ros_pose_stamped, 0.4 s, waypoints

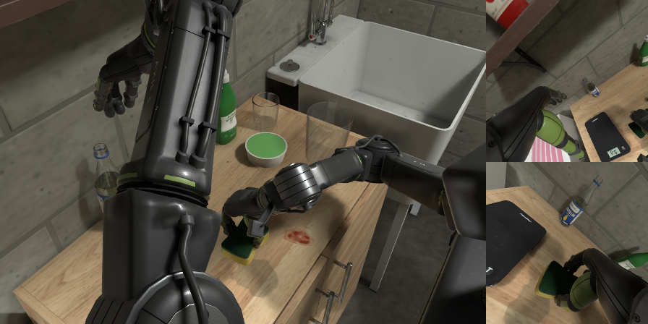R 455 -89 880, 0 -1 -100, 100 2 0, 41, tips 15 13 125, 24 68 126, 6 68 126, -10 41 63, -22 40 56. L 484 63 1263, 0 0 -100, -100 0 0, 96, tips 15 12 123, 21 -106 124, 4 -106 125, -13 -107 122, -28 -104 102. Camera 126 379 1598, 43 -61 -67, -82 -57 0
right_pose: {position: {x: 0.4551, y: -0.0894, z: 0.8799}, orientation: {x: 0.700, y: 0.714, z: -0.005, w: 0.006}}
right_gripper: {position: 0.0405}
right_thumb: {thumb_x: 0.0148, thumb_y: 0.0128, thumb_z: 0.1247}
right_index: {index_x: 0.0236, index_y: 0.0684, index_z: 0.1263}
right_middle: {middle_x: 0.0061, middle_y: 0.0684, middle_z: 0.1261}
right_ring: {ring_x: -0.0098, ring_y: 0.0408, ring_z: 0.0625}
right_little: {little_x: -0.0215, little_y: 0.0396, little_z: 0.0564}
left_pose: {position: {x: 0.4837, y: 0.0631, z: 1.2633}, orientation: {x: 0.707, y: -0.708, z: -0.002, w: 0.000}}
left_gripper: {position: 0.0960}
left_thumb: {thumb_x: 0.0151, thumb_y: 0.0120, thumb_z: 0.1231}
left_index: {index_x: 0.0211, index_y: -0.1056, index_z: 0.1242}
left_middle: {middle_x: 0.0040, middle_y: -0.1062, middle_z: 0.1253}
left_ring: {ring_x: -0.0125, ring_y: -0.1069, ring_z: 0.1215}
left_little: {little_x: -0.0281, little_y: -0.1044, little_z: 0.1022}

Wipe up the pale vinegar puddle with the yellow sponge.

right_pose: {position: {x: 0.4565, y: -0.0664, z: 0.8319}, orientation: {x: 0.706, y: 0.708, z: -0.005, w: 0.005}}
right_gripper: {position: 0.0257}
right_thumb: {thumb_x: 0.0153, thumb_y: 0.0205, thumb_z: 0.1239}
right_index: {index_x: 0.0232, index_y: 0.0646, index_z: 0.1256}
right_middle: {middle_x: 0.0061, middle_y: 0.0654, middle_z: 0.1251}
right_ring: {ring_x: -0.0099, ring_y: 0.0407, ring_z: 0.0637}
right_little: {little_x: -0.0205, little_y: 0.0396, little_z: 0.0584}
left_pose: {position: {x: 0.4835, y: 0.0633, z: 1.2634}, orientation: {x: 0.707, y: -0.708, z: -0.001, w: 0.000}}
